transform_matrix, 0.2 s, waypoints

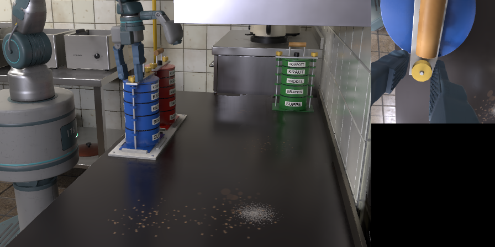R 473 -220 238, 6 -2 -100, 96 -25 7, 33. Base. Camera 770 -1426 505, -12 94 -32, 99 13 0
matrix: 0.254 0.965 0.065 0.473 0.967 -0.254 -0.017 -0.220 0.000 0.067 -0.998 0.238; gripper: 0.033
base: 0.000 0.000 0.000

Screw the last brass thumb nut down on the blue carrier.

matrix: -0.616 0.786 0.054 0.469 0.788 0.614 0.041 -0.208 -0.001 0.068 -0.998 0.238
base: 0.000 0.001 0.000
